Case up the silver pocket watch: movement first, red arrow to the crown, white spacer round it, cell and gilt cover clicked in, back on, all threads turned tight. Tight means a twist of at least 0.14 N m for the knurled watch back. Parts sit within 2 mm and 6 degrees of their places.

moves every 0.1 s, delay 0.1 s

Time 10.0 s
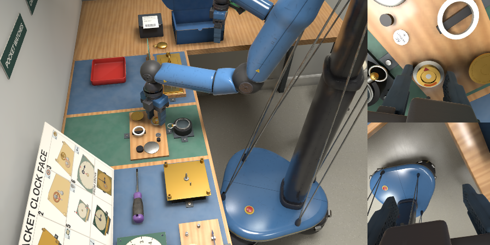C547 R536711578500600500524500597094e605671543 L471736471500600500420500560046e547667449

hold
hold
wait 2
L500494500
L501488500500501500500
L506486498500509500500
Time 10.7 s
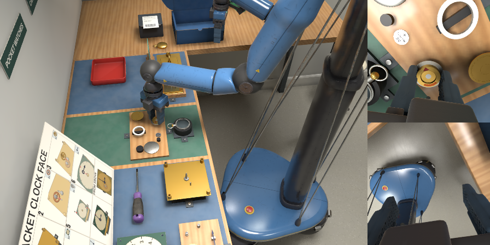C547 R536711578500600500524500597094e605671543 L471735471500600500420500560033e548667449

L512486496500518500500
L522488494500528500500
L530491492500537500500
L535495490500540500500
L535498490500540499500
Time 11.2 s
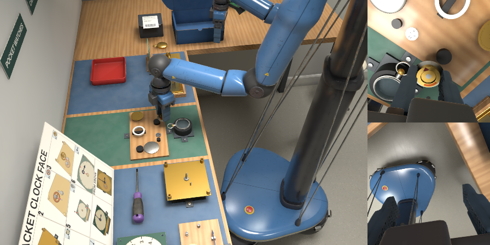C547 R536711578500600500524500597094e605671544 L482728467500600500458499591033e561671445

L531500491499541499500
L526502493499539500500
L518504495500531500500
L510504497500521500500
L503502499500510500500
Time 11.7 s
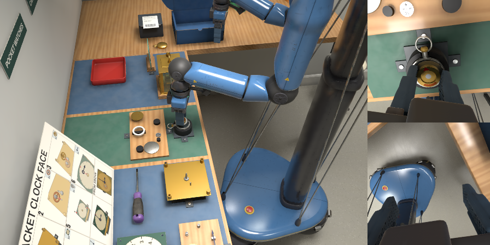C547 R536711578500600500524500597094e605671543 L496728463500600500521500598033e573671442

hold
L500500500
hold
L500500500
L500502500
L500504500
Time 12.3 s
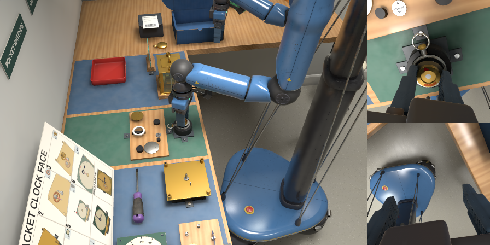C547 R536711578500600500524500597094e605671543 L496729463500600500529500596033e574672442

L500505500
L500505500
L500504500
L500503500500500500510
L500502500500500500506
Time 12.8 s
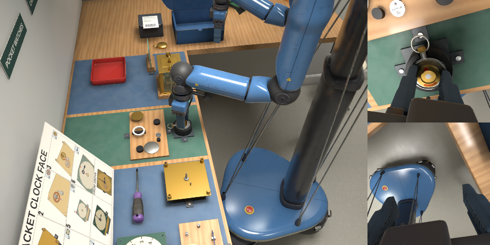C547 R536711578500600500524500597094e605671543 L496732463500600500529500596033e573671442

hold
hold
hold
hold
hold
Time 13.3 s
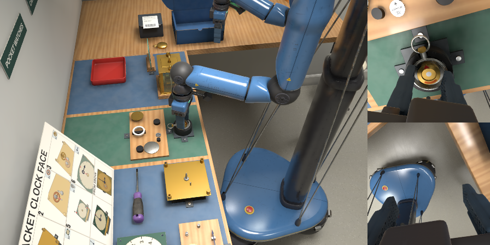C547 R536711578500600500524500597094e605671543 L496732463500600500529500596039e573671442

hold
L500496500
L498490500500500500519
L488489498
L476491496
L462494494
L451497492
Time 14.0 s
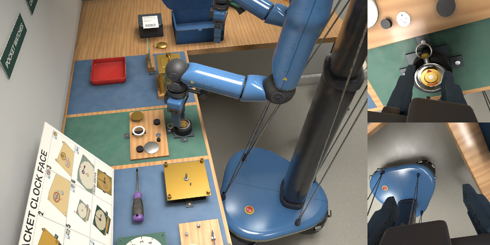C547 R536711578500600500524500597094e605671544 L491728462500600500529500596039e568671443

L447499491
L447501491
L453503492
L462505493
L474506495
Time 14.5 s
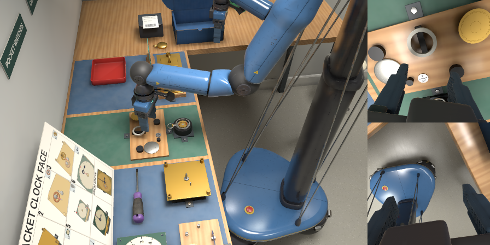C547 R535711578500600500524500597094e605671543 L461728458501600500529500596058e538664447

L487506498
L495504500
hold
hold
L501506500
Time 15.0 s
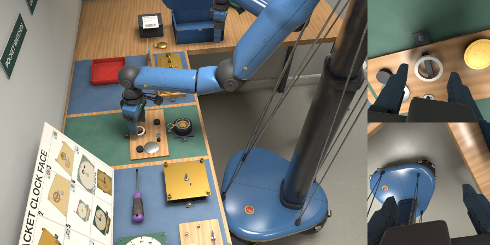C547 R536711578500600500524500597094e605671544 L455731457500600500529500596058e534662447

L500512500
L500512500
L500508500
L500504500
L500501500
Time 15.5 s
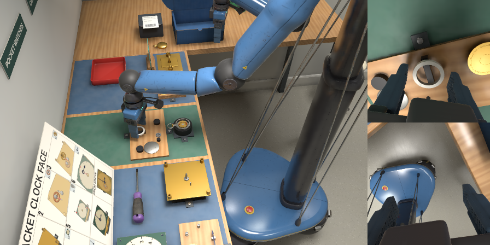C547 R536711578500600500524500597094e605671543 L456736457500600500529500596058e533662447

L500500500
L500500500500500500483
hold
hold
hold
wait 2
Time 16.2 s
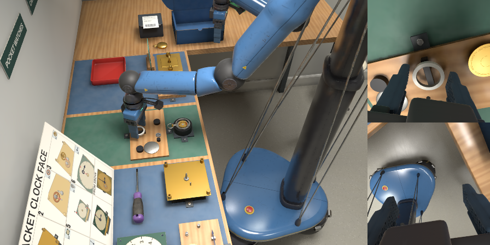C547 R536711578500600500524500597094e605671543 L455736457500600500529500596045e533662447

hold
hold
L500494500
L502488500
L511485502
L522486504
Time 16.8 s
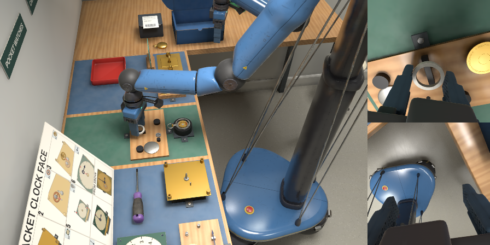C547 R536711578500600500524500597094e605671543 L456732457500600500529500596045e536663447

L537489506
L549492508
L554495509
L553498509
L548501508
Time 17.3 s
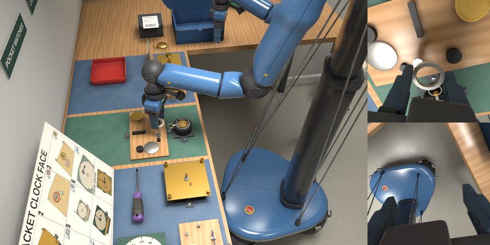C547 R536711578500600500524500597094e605671544 L480728461500600500529500596045e561671444

L541503507
L528504504
L516504502
L507503502
L502501501
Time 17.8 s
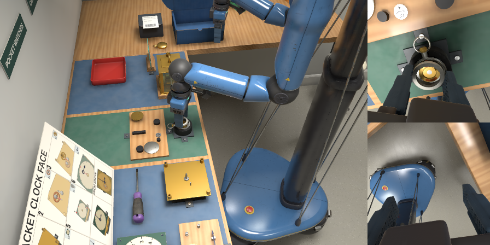C547 R536711578500600500524500597094e605671544 L496729463500600500529500596045e573671442

hold
hold
L500502500
L500504500
L500504500
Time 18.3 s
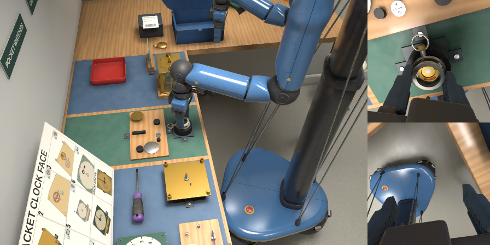C547 R536711578500600500524500597094e605671543 L496730463500600500529500596045e573672442

L500504500
L500504500
L500503500500500500510
L500501500500500500505
hold
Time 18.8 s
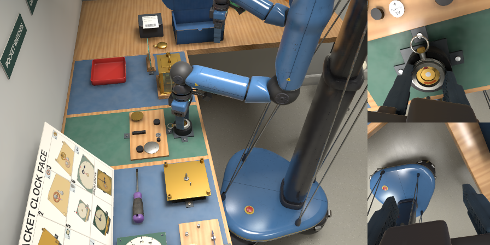C547 R536711578500600500524500597094e605671543 L496732463500600500529500596045e573671442

hold
hold
hold
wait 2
L500495500
L499490499500501500490
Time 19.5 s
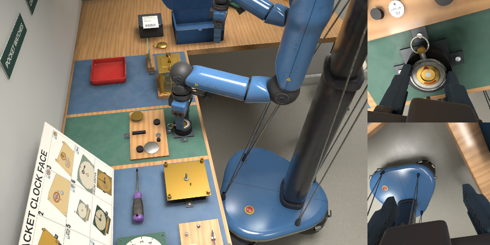C547 R536711578500600500524500597094e605671543 L496732463500600500529500596050e573672442

L491489496500508500480
L481492493500517500500
L469497488500527500500
L461501485500535500500
L462505486499538500500
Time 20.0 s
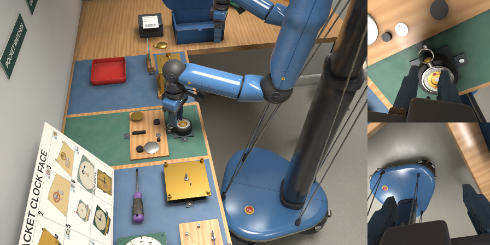C547 R536711578500600500524500597094e605671543 L488728460500600500552500585030e566671443

L469509488499537500500
L481509492500529500500
L491508496500519501500
L497505499500510501500
hold
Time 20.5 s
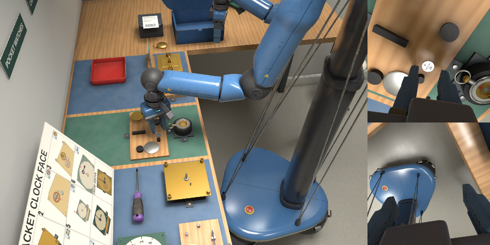C547 R535711578500600500524500597094e605671543 L474732455500600500591500542030e553669445

hold
hold
L500505500
L501510500
L501511500
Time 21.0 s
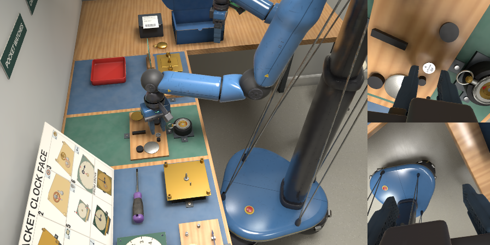C547 R536711578500600500524500597094e605671543 L474734455500600500592500539030e553669445

L500511500
L500509500
L500506500
L500503500
hold
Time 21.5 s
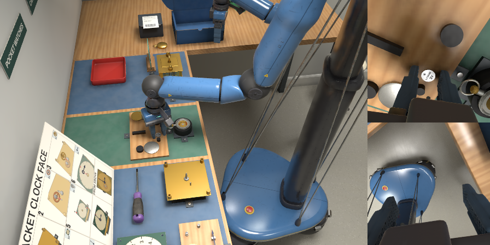C547 R536711578500600500524500597094e605671543 L474739455500600500592500540030e552669445

L500500500
L500500500500500500486
hold
hold
hold
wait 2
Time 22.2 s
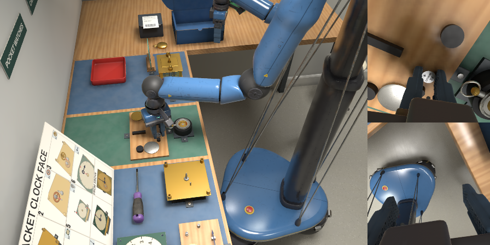C547 R536711578500600500524500597094e605671543 L474739455500600500592500540019e552669445

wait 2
L500490500
L501481501
L508479503
L516482506
L528487510
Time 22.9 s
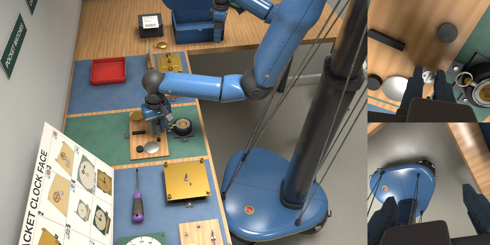C547 R536711578500600500524500597094e605671543 L475733456500600500592500540019e554669444

L538491514
L539496514
L534500512
L523503508
L512505505
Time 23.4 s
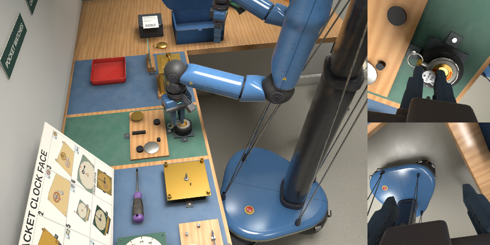C547 R536711578500600500524500597094e605671544 L493729462500600500592500540019e571671442

L504504502
hold
hold
hold
L501501500
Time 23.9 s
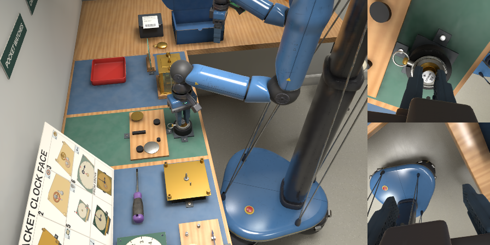C547 R536711578500600500524500597094e605671543 L496730463500600500592500540019e573672442

L501502500
L500503500
hold
L500502500
L500502500500500500510
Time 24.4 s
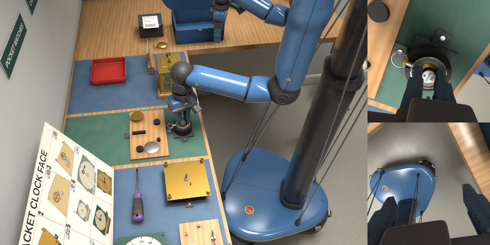C547 R536711578500600500524500597094e605671543 L496731463500600500592500540019e573672442

L500501500500500500505
hold
hold
hold
hold
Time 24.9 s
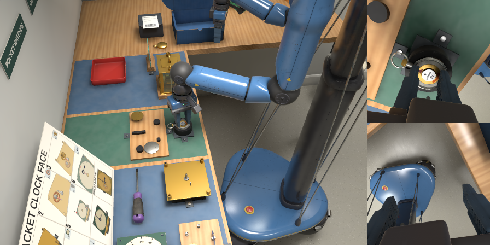C547 R536711578500600500524500597094e605671543 L496732463500600500592500540027e573671442

hold
hold
L500499500500500500484
L500498501
hold
hold
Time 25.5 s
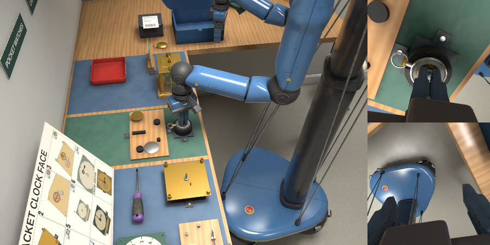C547 R536711578500600500524500597094e605671543 L496731463500600500592500540006e573672442

L500502500
L500504499
L500505499
L500506500
L500508500
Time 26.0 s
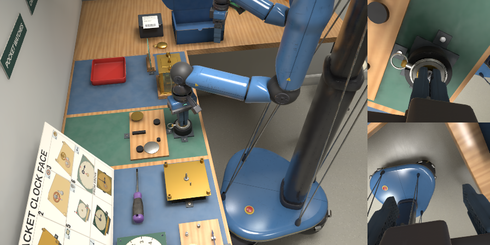C547 R536711578500600500524500597094e605671543 L496732463500600500592500540006e573671442

L501510500
L500510499
L500511499
hold
hold
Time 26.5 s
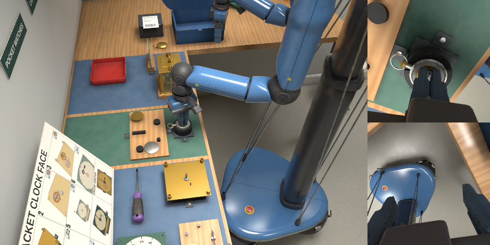C547 R536711578500600500524500597094e605671543 L496732463500600500592500540006e573671442

L500512499
L500514499
L500515499
L500516499
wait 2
L501502499
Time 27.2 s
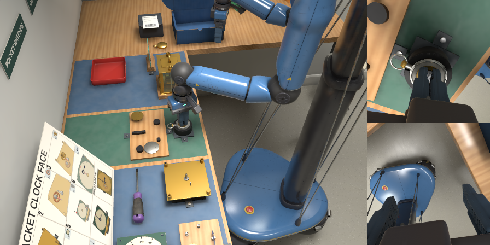C547 R537711578500600500524500597094e605671543 L496732463499600500592501540006e573671442

L499490500500500499540
L489485503500496500540
L479488506500490500540
L469493510500484500540
L459496513500479500540
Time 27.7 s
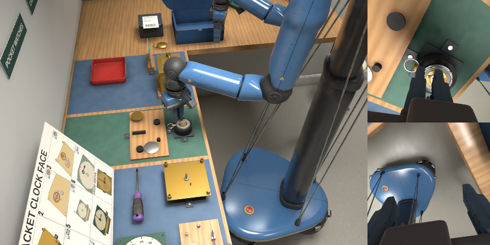C547 R535711578500600500524500597094e605671544 L490728465501600500587500549020e568671443

L454499513500478500535
L453501513500478500500
L453502513500477501500
L456503513500477501500
L461504512500478501500
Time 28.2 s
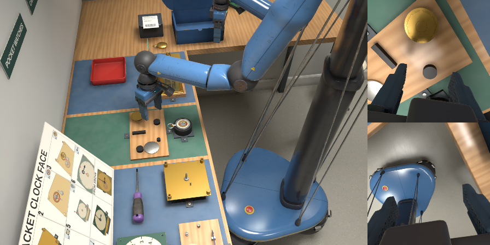C547 R535711578500600500524500597094e605671544 L465728473501600500558500581062e544666450

L467505510500479501500
L479507506500483500500
L489507503501489500500
L496505501501495501500
L499501500
